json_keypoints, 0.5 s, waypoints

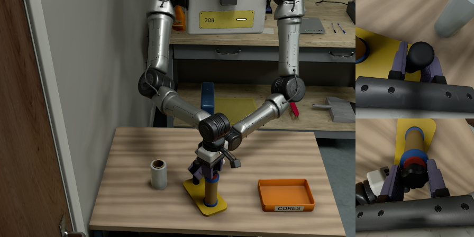R 611 -99 1024, 0 0 -100, 73 -68 0, 39. L 515 -145 925, 46 -72 -51, -84 -54 0, 24. Base. Camera 1683 -249 2004, -81 3 -58, 4 100 -1
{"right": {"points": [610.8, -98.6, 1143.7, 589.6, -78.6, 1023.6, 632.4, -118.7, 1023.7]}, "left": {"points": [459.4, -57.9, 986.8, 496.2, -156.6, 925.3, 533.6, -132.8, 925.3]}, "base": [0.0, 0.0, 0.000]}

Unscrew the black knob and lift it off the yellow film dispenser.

{"right": {"points": [611.7, -99.4, 1143.7, 587.7, -91.5, 1023.7, 636.0, -107.1, 1023.7]}, "left": {"points": [460.2, -58.1, 987.1, 500.3, -154.5, 925.2, 531.0, -134.9, 925.2]}, "base": [-0.1, 0.0, 0.000]}
